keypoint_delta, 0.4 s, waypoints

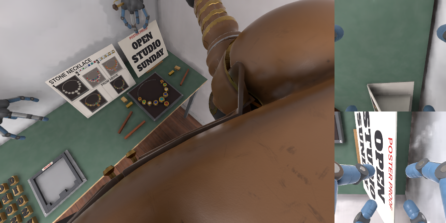R -197 530 846, 0 100 0, -1 0 100, 74, tips 0 -47 179, 47 0 179, 0 47 179, -47 0 179. L -757 642 237, 15 98 14, -99 14 10, 190, tips 0 105 179, 105 0 179, 0 -105 179, -105 0 179. Base. Camera 810, 0 92 40, 100 0 0

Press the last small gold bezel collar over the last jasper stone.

R524466471500500494500500506t500497500i503500500m500503500r497500500 L500500500505499499496500500t500500500i500500501m500500501r500500501 B500500500
